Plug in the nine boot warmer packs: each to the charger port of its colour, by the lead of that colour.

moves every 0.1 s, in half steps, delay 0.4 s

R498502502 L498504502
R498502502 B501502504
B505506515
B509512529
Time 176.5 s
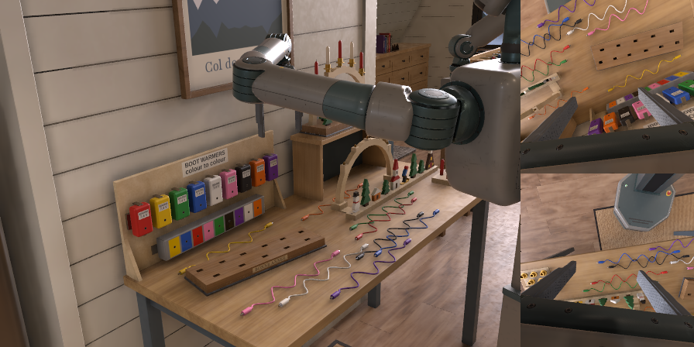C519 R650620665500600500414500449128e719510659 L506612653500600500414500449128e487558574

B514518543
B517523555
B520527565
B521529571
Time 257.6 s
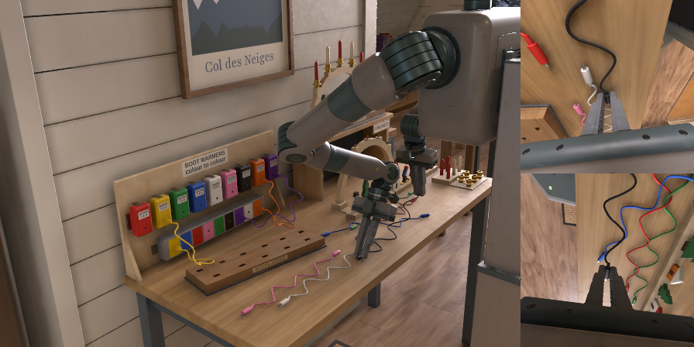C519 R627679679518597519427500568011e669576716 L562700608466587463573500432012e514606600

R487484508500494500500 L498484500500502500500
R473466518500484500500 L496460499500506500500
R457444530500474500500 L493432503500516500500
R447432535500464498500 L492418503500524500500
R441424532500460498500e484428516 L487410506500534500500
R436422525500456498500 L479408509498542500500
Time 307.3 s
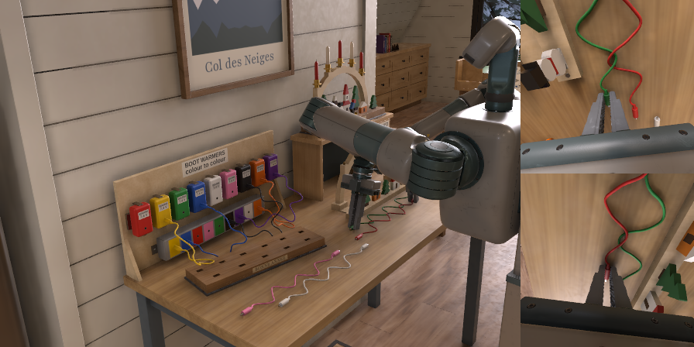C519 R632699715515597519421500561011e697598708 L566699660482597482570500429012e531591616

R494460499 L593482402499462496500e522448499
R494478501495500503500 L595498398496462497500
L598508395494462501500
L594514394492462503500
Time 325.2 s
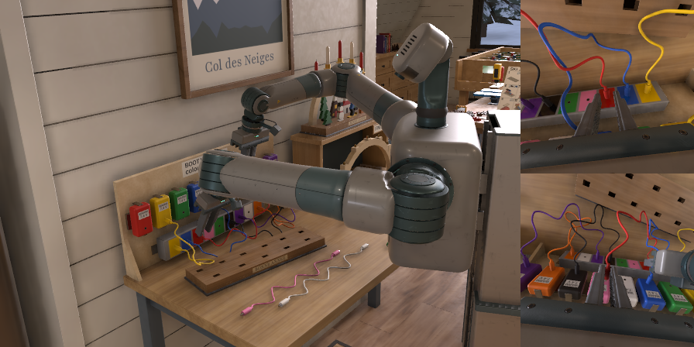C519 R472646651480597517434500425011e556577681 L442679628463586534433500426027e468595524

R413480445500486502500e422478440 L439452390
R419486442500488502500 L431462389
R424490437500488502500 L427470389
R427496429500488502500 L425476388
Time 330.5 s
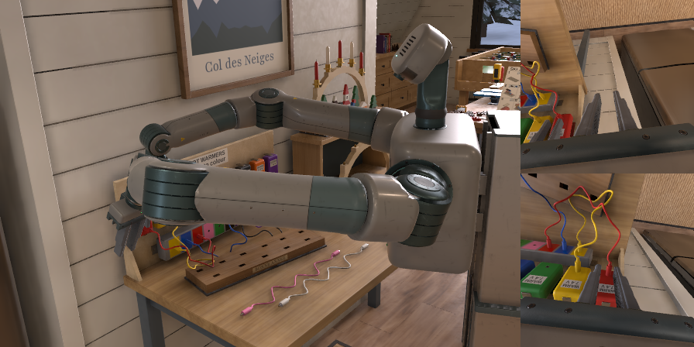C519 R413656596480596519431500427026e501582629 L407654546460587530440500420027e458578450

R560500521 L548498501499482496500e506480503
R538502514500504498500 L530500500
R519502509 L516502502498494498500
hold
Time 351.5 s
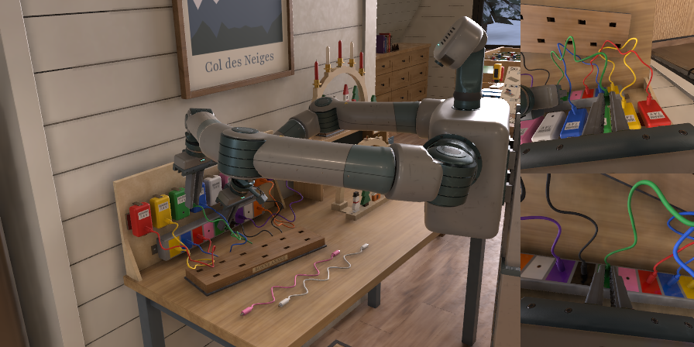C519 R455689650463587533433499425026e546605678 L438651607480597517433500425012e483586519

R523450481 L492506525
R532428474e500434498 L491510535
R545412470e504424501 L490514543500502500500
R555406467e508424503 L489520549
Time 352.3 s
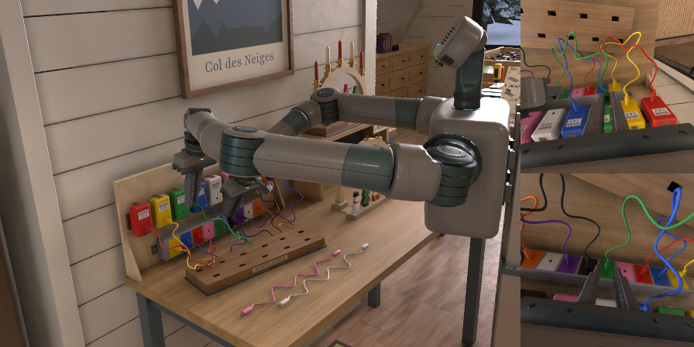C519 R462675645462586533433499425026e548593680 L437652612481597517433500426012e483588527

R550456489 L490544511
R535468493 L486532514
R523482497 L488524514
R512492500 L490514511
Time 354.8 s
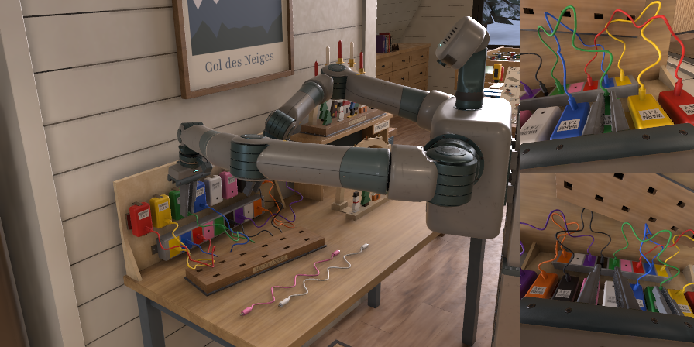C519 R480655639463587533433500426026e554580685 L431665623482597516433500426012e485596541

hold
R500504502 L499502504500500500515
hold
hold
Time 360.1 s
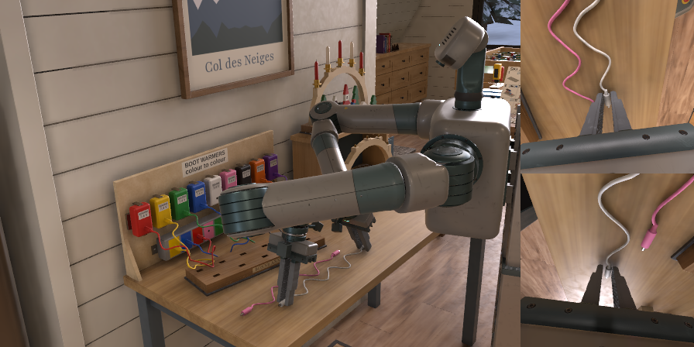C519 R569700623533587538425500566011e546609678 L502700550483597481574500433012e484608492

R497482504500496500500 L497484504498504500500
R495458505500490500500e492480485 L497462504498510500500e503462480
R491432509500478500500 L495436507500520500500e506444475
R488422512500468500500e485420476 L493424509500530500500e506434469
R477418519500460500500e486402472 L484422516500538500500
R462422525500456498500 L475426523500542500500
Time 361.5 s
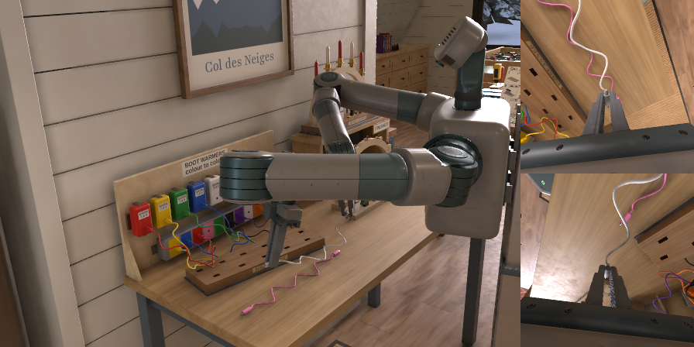C519 R552670633510587549402501520011e550583681 L492673560476597491533500406012e485587491

R376452549500452502500 L438460592502546502500
R372456549500452500500 L440464597500544502500
R370460546500452502500 L442468599500544500500e498486542
R369468544502452502500 L443470603500544500500e500484546
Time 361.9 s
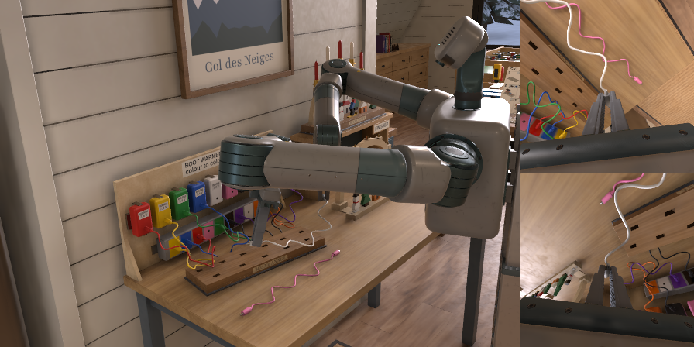C519 R533660641497587549400500492011e557574687 L482664573475597498507500400012e485582496

R373474541502452502500 L443474603502546500500
R380482538500452502500 L445478605502546502500
R395496532500452502500 L447480606502546502500
R413510528500452502500 L449484606502546502500
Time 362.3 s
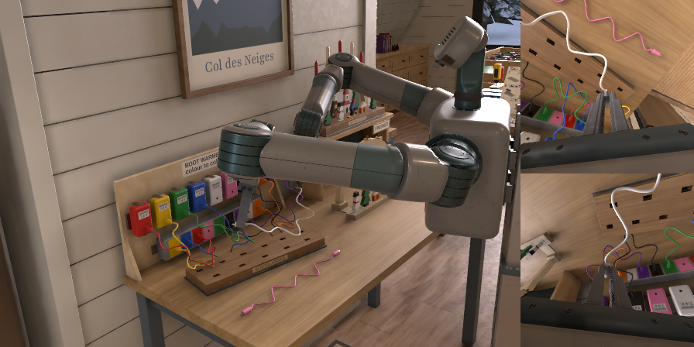C519 R511652649483587546406501465011e561571691 L472658590476597504480500402012e484579506

R436528523500454502500 L450486608502546500500
R453542522500460502500e506522515 L453488606500544500500
R463566519500472500500e495532507 L461490591500538502500
R466586524500484500500e486542500 L470494568502528502500
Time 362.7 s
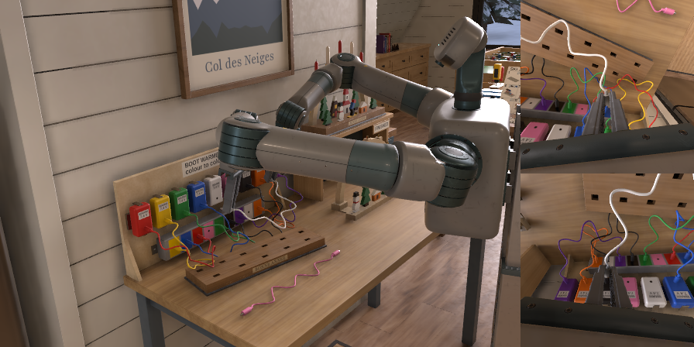C519 R492650654471587540420501441011e563573694 L463654607478597512454500411012e484580518

R470610528 L482498540502516502500
R471618536
R481616550
R495604562
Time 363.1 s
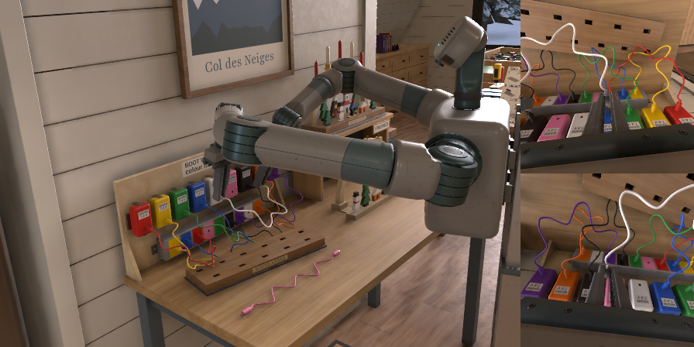C519 R485659658464587534432500427011e564579697 L456651623481597516435500424012e485582531

R507586564
R512570558
R512554544
R508540529
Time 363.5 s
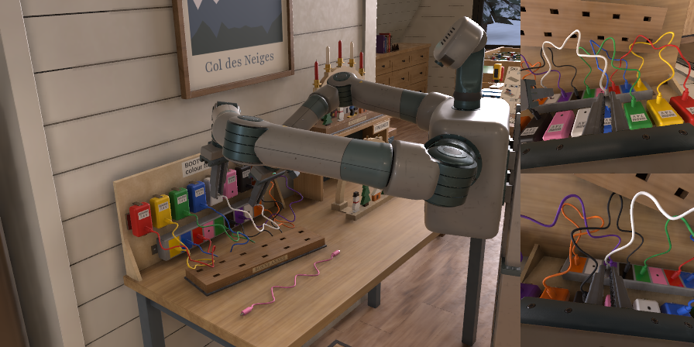C519 R481678665463587534433501426011e563591699 L455651625481597518433500426012e485583533

R506526517
hold
hold
hold
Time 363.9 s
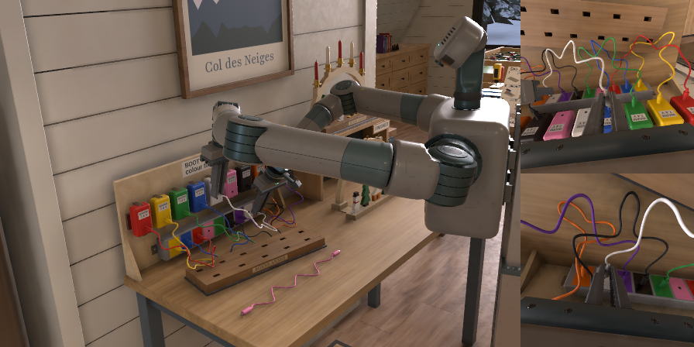C519 R483688673463587534433500426011e567597703 L455651625481597517433500426012e485583533

R493504505
R487502508
R482502512
R482502514
R481504518
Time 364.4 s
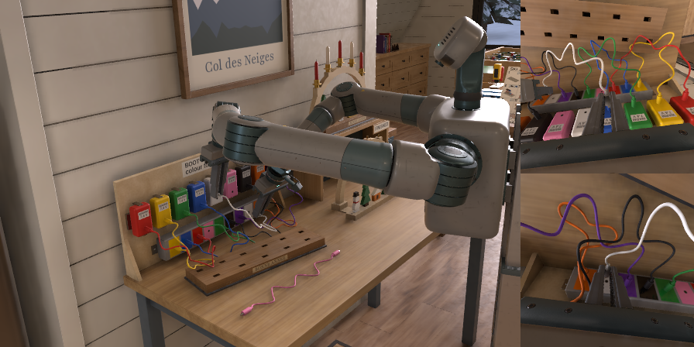C519 R484689674463587534433500426011e567598703 L455651625481597517433500426012e485583533

R479504521
R476504525
R474504529500500502500 L497504504
hold
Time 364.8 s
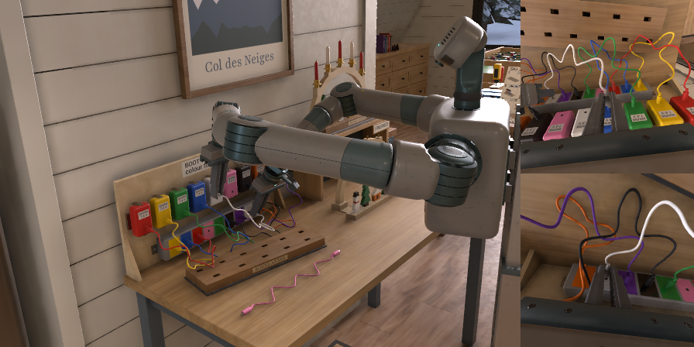C519 R481689675463587534433500426011e567598703 L455651625481597517433500426012e485583533

R483504520
R492504513
R499504504
R502504502
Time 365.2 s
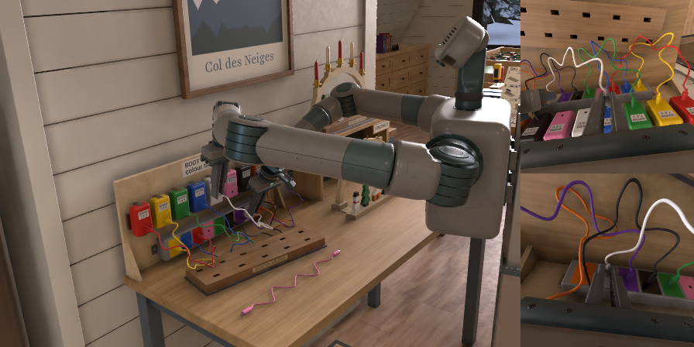C519 R479689677464588532433500426011e566599702 L455651625481597518433500426012e485583533

hold
hold
hold
hold
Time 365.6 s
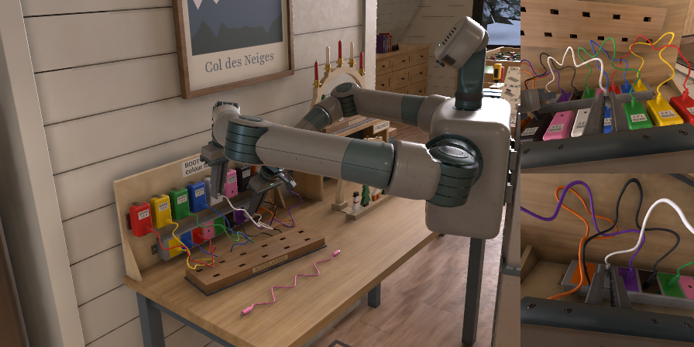C519 R479689677463587533433500426011e567599703 L455651625481597517433500426012e485583533

hold
R499504504500500500515
hold
R500504502
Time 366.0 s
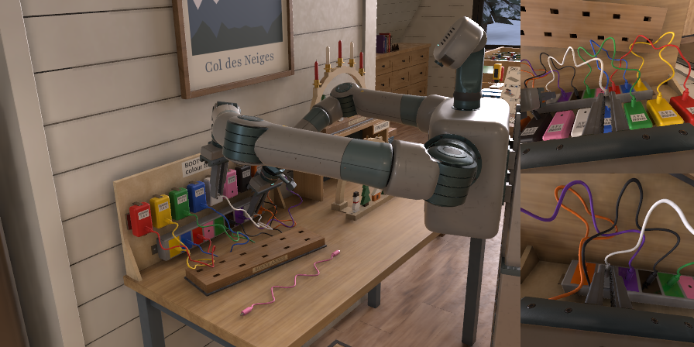C519 R479689677463587533433500426011e567599703 L455651625481597517433500426012e485583533

hold
R503494496 L501506508
R511476491e497472495 L504512517
R523450481e502454498 L510518528
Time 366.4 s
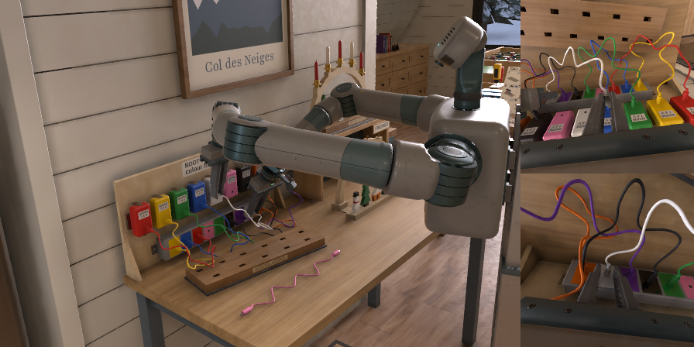C519 R479689677463587533433500426026e567599703 L455651625481597517433500426012e485583533

R536428473e512438504 L517524539
R553416465 L523530550
R572414464 L526534556
R582422465 L528536559
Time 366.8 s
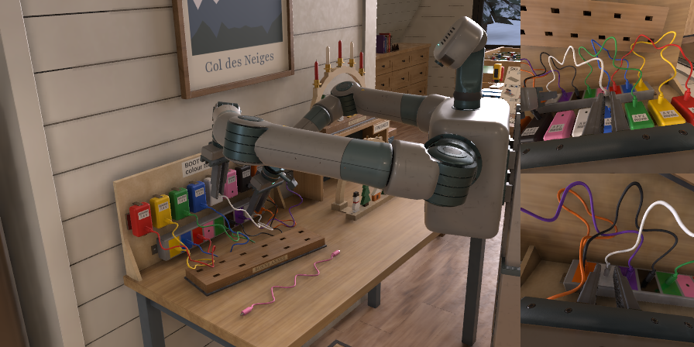C519 R481685675462586533433500426026e568596703 L455652627481597517433500426012e485583535

R583430471 L528536559
R572434480 L518536555
R555436485 L499536550
R535444493 L482534540
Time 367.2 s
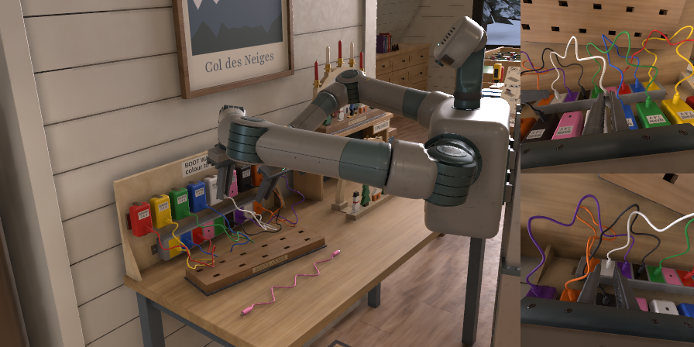C519 R492670669462586533433499426026e573586706 L460657635481597517433500426012e487586543

R521456495 L478530529
R512474498 L481522520
R506486501 L488512512
hold
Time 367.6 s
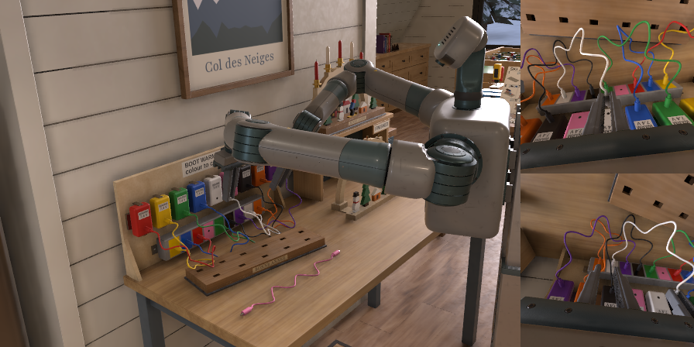C519 R502659665462586533433499426026e578578709 L461662644481597517433500426012e489590551

hold
hold
hold
L495502507
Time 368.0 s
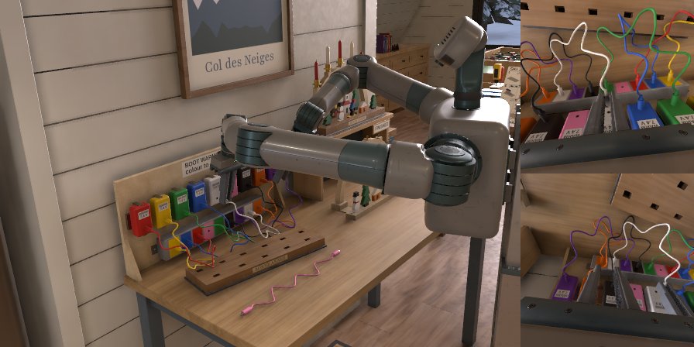C519 R504655665462586533433500426026e580576709 L459665646481597517433500426012e490592554

L492502515
L489502519
L487504520
L481504520
L477504521
L475502523
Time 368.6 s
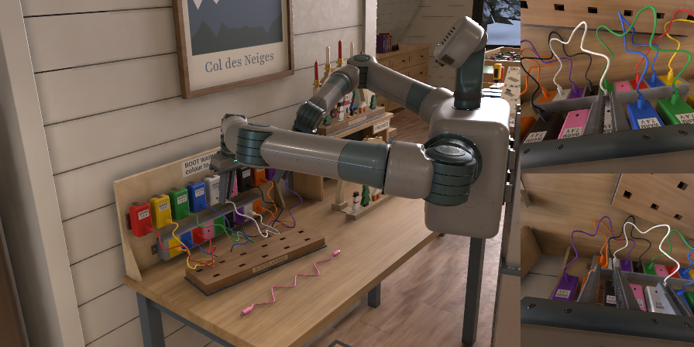C519 R504655665463587533433500426026e580576709 L458665647481597517433500426012e491593556

L472502526
hold
hold
L491504509
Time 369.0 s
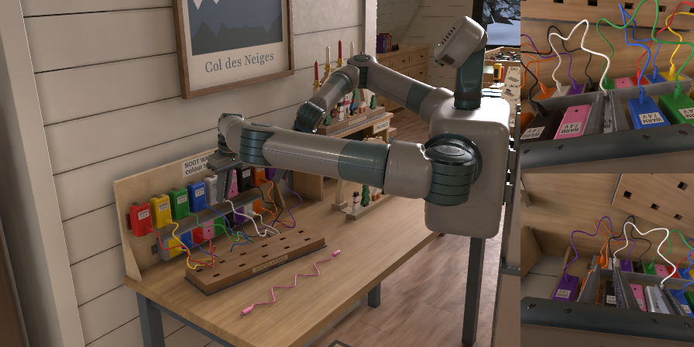C519 R504654665463586533433500426026e580576709 L456665649482597517433500426012e493594560

L498504502
L500504500
hold
hold
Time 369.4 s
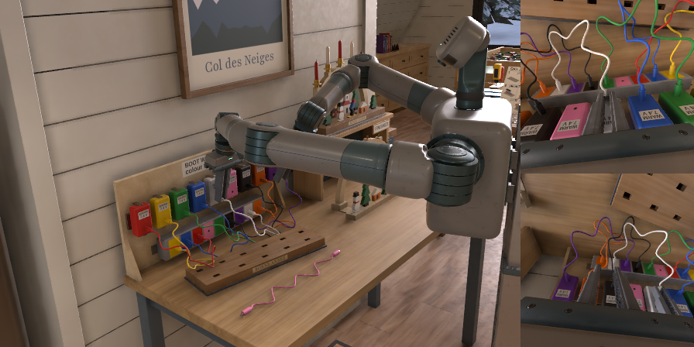C519 R505654664462586533433500426026e580576709 L455665650483597515433500426012e494595563

hold
hold
hold
hold
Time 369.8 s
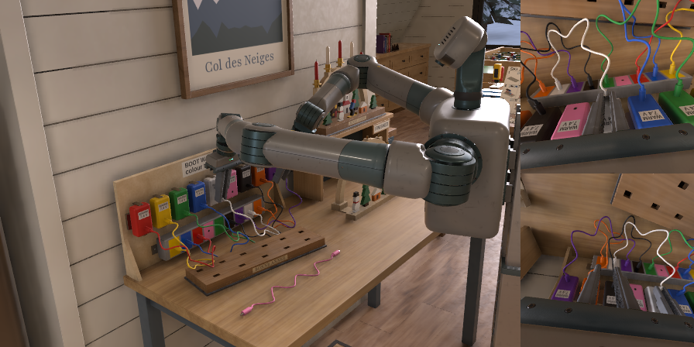C519 R504655665463587533433500426026e580576709 L455665650481597517433500426012e492594560

L500502502500500500515
hold
hold
hold
R500506502 L497502504
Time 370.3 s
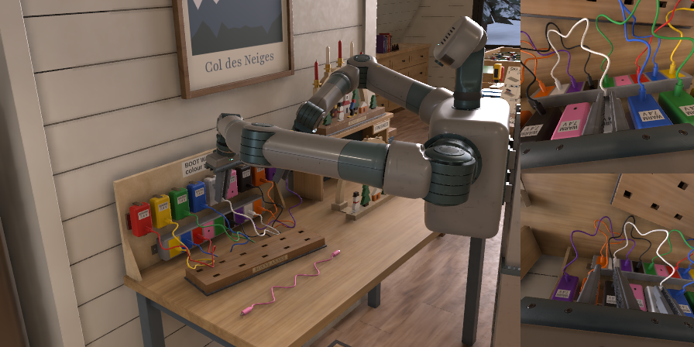C519 R504655665463587533433500426026e580576709 L455665650481597517433500426012e492594559

R509508493498508498500e482486483 L500492502500498500500
R525514481498516498500e471486476 L505478497500494500500
R541520465497528495500e460490470 L508462483502484502500
R555526453495534495500e451492461 L513456465503472505500
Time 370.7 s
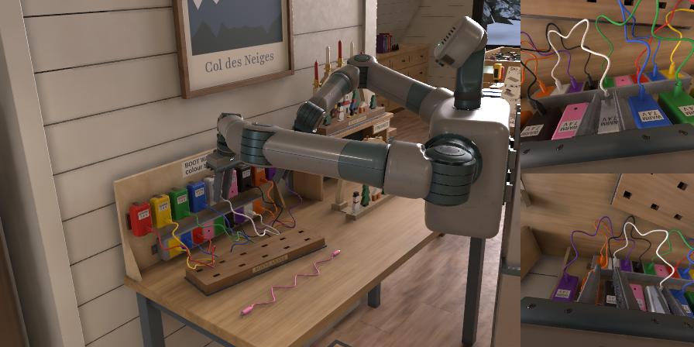C519 R504655665463587533433500426026e580576709 L455664650481597517433500426027e492594559

R562528448493540495500e447498458 L517468440505464507500
R564530446493542495500 L518484416505458507500
R560530448493542495500 L519506392503456507500e471458391
R556532449493542495500 L519520377501454506500
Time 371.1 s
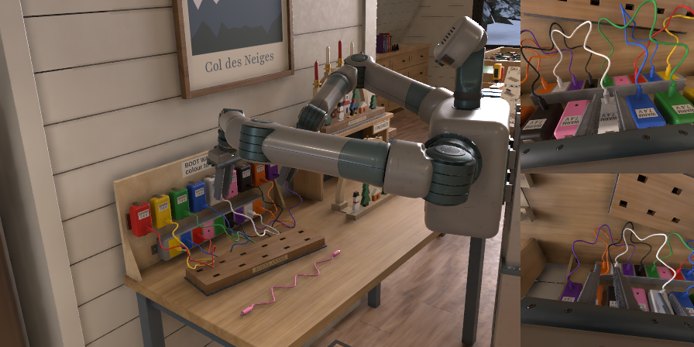C519 R510657660469588536424500435026e575575705 L457659647478596517439500421027e491589555

R551530451493542495500 L520530370501456506500
R549530452494542497500 L521536368501456504500
R547528454494542497500 L519538367501456504500
R545530452494542497500 L519538365499456504500
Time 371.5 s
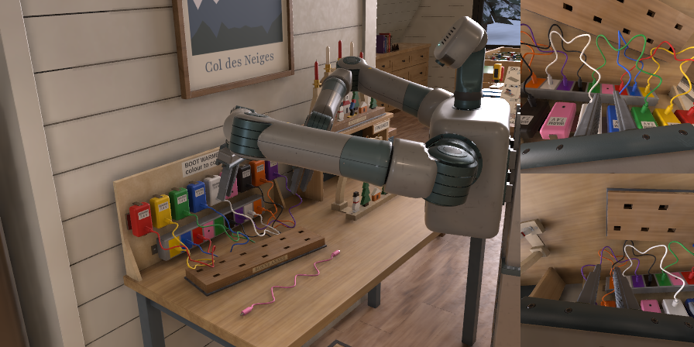C519 R521662650480590539410499456026e568577700 L460657630469594513461500408027e487582540

R543532452492542497500 L521538366497456504500
R541532451492542499500 L521538368497456506500
R539532451494544499500e459514458 L521540368497456506500
R538532449494544499500 L523540366497454506500
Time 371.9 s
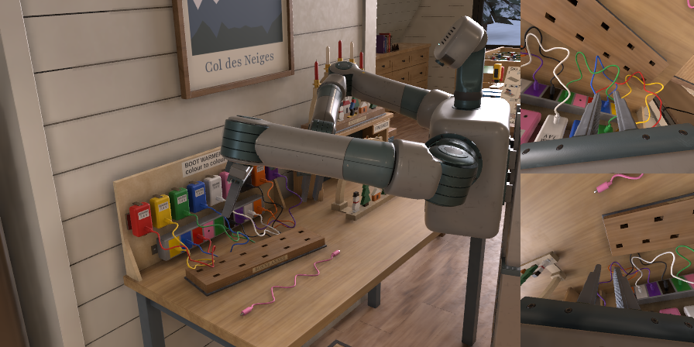C519 R529666642492592539402500480026e561580694 L464663607464593506486501401027e484582523

R534534446494544501500 L525540364497454504500e505510410
R530534446492544501500 L527540366497454504500
R526536445492544501500 L528542371497454506500
R522538447492544501500 L530542375495454505500
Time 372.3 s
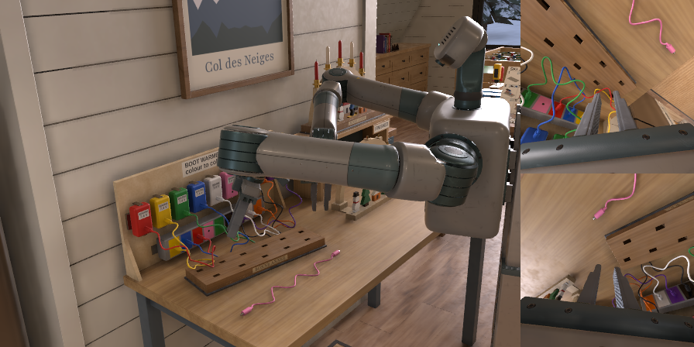C519 R537671633502593537400500506026e555584688 L468669583460592495513500401027e483583509

R519542450494544501500 L528544387495452505500
R514544456493546503500 L524544400495452505500
R511544465493544503500 L519544422493456505500
R508544475491540505500 L516544444493458505500
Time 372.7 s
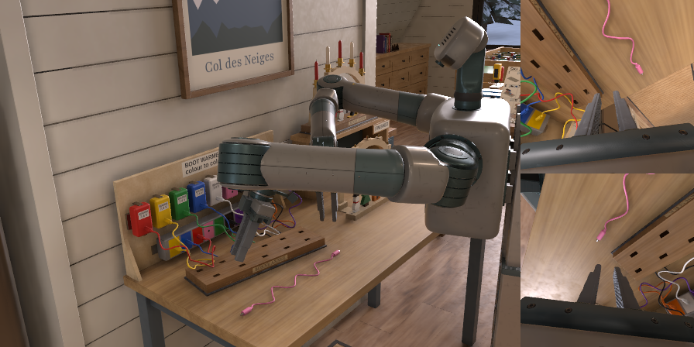C519 R542677623510594531405500532026e550590684 L473675560460590484539501408027e484587496

R504542486493534503500 L511542465493464505500
R503542494493530503500 L507542481495470505500
R500540498495522503500 L501540490495480503500
R500536500498514502500 L501536496498486502500e499516496
